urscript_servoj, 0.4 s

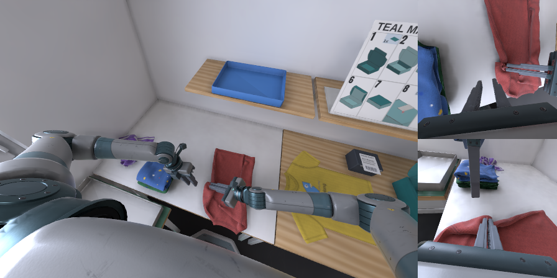R joints 49 27 -110 106 2 -24 49, 408 96 818, 19 76 -62, 97 -24 0, 4. L joints 38 57 -81 124 55 -59 68, 380 198 851, 1 -34 -94, 2 -94 34, 30. Torso joints 876. Base. Head 18 52. Camera 126 25 1594, 58 19 -79, 31 -95 0
servoj([0.8575, 0.4729, -1.9147, 1.8440, 0.0269, -0.4193, 0.8553]) # right
rq_move(247) # right
servoj([0.6707, 0.9890, -1.4064, 2.1589, 0.9538, -1.0271, 1.1907]) # left
rq_move(195) # left
set_torso([0.876])
set_base([0.000, 0.000, 0.0000])
set_head([0.3151, 0.9093])

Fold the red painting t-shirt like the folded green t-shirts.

servoj([0.8721, 0.4345, -1.9274, 1.8384, 0.0591, -0.4637, 0.8551]) # right
rq_move(243) # right
servoj([0.6946, 0.9524, -1.4147, 2.1692, 0.9228, -1.1363, 1.2464]) # left
set_base([0.000, 0.000, 0.0001])
